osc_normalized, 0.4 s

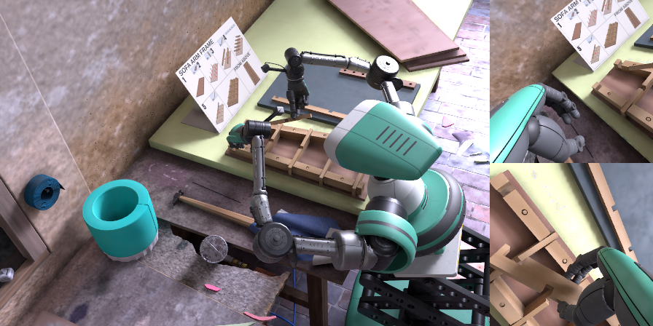R 519 -309 174, -20 68 -70, 12 -69 -71, 31, tips 15 23 124, 24 69 126, 6 69 125, -10 43 56, -22 42 51. L 591 -38 261, 1 -17 -98, -88 47 -9, 24, tips 15 -27 124, 24 -67 125, 7 -66 125, -10 -40 66, -22 -39 59. Base. Camera 42 1073 1445, 32 -62 -71, -93 -34 -12

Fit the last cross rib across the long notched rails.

[-0.100, 0.601, 0.057, 0.295, 0.080, 0.142, 0.66, 0.000, 0.000, 0.000, 0.000, 0.000, 0.000, 0.000, 0.000, 0.000, 0.000, 0.000, 0.000, 0.000, 0.000, 0.000, -0.235, 0.135, 0.069, -0.024, -0.164, -0.329, 0.51, 0.000, 0.000, 0.000, 0.000, 0.000, 0.000, 0.000, 0.000, 0.000, 0.000, 0.000, 0.000, 0.000, 0.000, 0.000, 0.000, 0.000, 0.000]
